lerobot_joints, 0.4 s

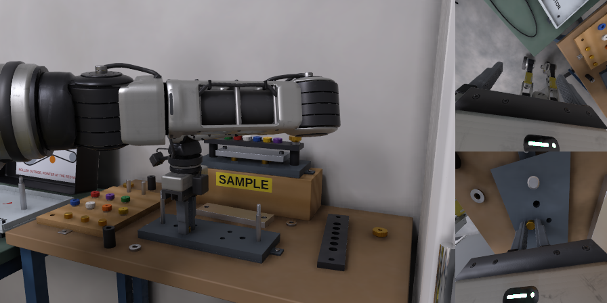R joints 96 90 -111 130 -99 79 -14, 294 -346 14, 0 0 -100, 82 -57 0, 17. L joints 122 46 -95 112 -63 98 -113, 367 167 244, 0 0 -100, 0 -100 0, 110. Torso joints 399. Base. Camera -522 -287 347, 96 -17 -21, -18 -98 0
{"right_j1.pos": 96.1, "right_j2.pos": 89.5, "right_j3.pos": -110.8, "right_j4.pos": 130.4, "right_j5.pos": -99.4, "right_j6.pos": 78.8, "right_j7.pos": -13.7, "right_grip.pos": 15, "left_j1.pos": 121.5, "left_j2.pos": 45.7, "left_j3.pos": -94.8, "left_j4.pos": 111.6, "left_j5.pos": -62.9, "left_j6.pos": 98.4, "left_j7.pos": -112.9, "left_grip.pos": 100, "t1.pos": 399.4, "forward.pos": 0.0, "left.pos": 0.0, "turn_left.pos": 0.0}

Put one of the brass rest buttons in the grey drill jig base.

{"right_j1.pos": 95.9, "right_j2.pos": 89.5, "right_j3.pos": -110.9, "right_j4.pos": 130.4, "right_j5.pos": -99.6, "right_j6.pos": 78.6, "right_j7.pos": -13.6, "right_grip.pos": 29, "left_j1.pos": 121.5, "left_j2.pos": 45.7, "left_j3.pos": -94.8, "left_j4.pos": 111.6, "left_j5.pos": -62.9, "left_j6.pos": 98.4, "left_j7.pos": -112.9, "left_grip.pos": 100, "t1.pos": 399.3, "forward.pos": -0.1, "left.pos": 0.0, "turn_left.pos": 0.0}
